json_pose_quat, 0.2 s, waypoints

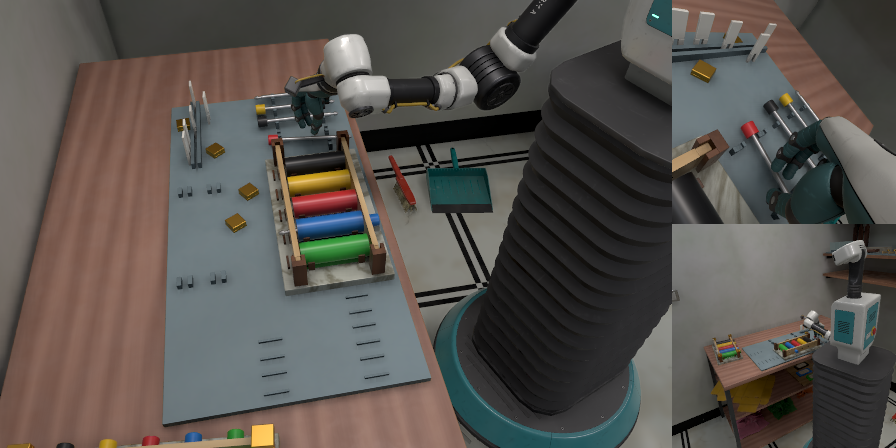R 452 -430 908, 1 0 -100, 9 -100 0, 16, tips 15 31 124, 24 62 125, 6 63 125, -10 40 66, -22 39 59. Base. Camera 873 416 1621, -34 -59 -73, -86 50 -1
{"arm": {"position": [0.452, -0.430, 0.908], "rotation": [0.000, -0.999, -0.045, -0.007], "gripper": 0.016, "thumb": [0.015, 0.031, 0.124], "index": [0.024, 0.062, 0.125], "middle": [0.006, 0.063, 0.125], "ring": [-0.010, 0.040, 0.066], "little": [-0.022, 0.039, 0.059]}, "base": [0.000, 0.000, 0.000]}

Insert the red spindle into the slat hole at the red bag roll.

{"arm": {"position": [0.447, -0.453, 0.893], "rotation": [-0.001, -0.997, 0.080, -0.002], "index": [0.024, 0.063, 0.125], "little": [-0.021, 0.039, 0.059]}}
